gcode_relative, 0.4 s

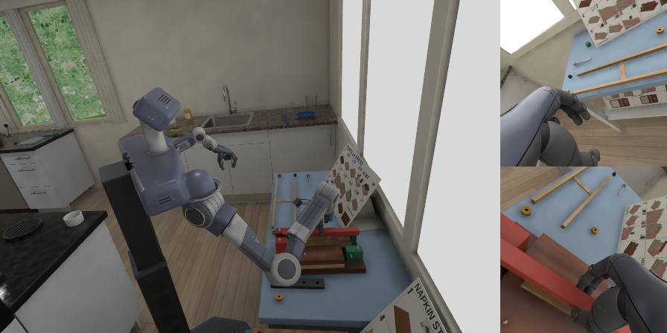R 511 -243 131, -11 -14 -98, 56 81 -18, 19, tips 15 30 124, 23 64 125, 7 64 125, -10 43 56, -22 42 51. L 413 361 243, 0 0 -100, -98 18 0, 42, tips 15 -18 124, 24 -75 125, 7 -76 125, -10 -40 66, -22 -39 59. Base. Camera -101 -924 887, 41 81 -43, 86 -50 -13

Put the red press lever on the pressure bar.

T1 G91 G1 X-0.6 Y-0.6 Z-15.3 A0.2 B-1.0 C-0.3 S4.0
